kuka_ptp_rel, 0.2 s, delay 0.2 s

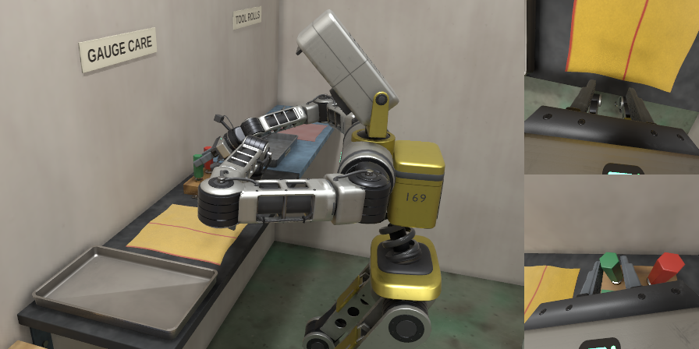R joints 85 66 -92 110 -141 44 -120, 580 -271 966, 83 12 -54, 14 -99 0, 32. L joints 93 27 -89 122 -100 90 -92, 370 46 938, 24 -3 -97, -11 -99 0, 56. Torso joints 367. Base. Camera 73 1161 1553, 19 -90 -39, -98 -21 1

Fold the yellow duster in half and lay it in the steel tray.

R: PTP_REL {A1 0.34, A2 1.44, A3 0.16, A4 2.10, A5 0.62, A6 1.19, A7 -0.05}
R: GRIP(62.0)
L: PTP_REL {A1 -0.38, A2 -0.93, A3 -0.31, A4 -1.63, A5 -0.39, A6 -0.39, A7 -0.55}
L: GRIP(50.0)
